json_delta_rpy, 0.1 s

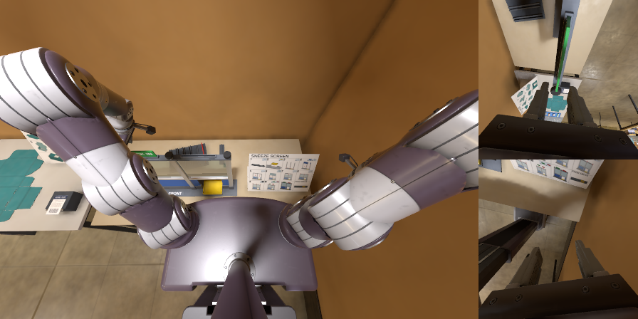R 176 -373 1226, -5 4 -100, 40 -91 -6, 59. L 357 452 1295, 1 45 -89, -100 4 1, 34. Base. Head 0 62. Camera 6 0 1830, 47 0 -88, 0 -100 0

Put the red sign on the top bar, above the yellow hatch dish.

{}
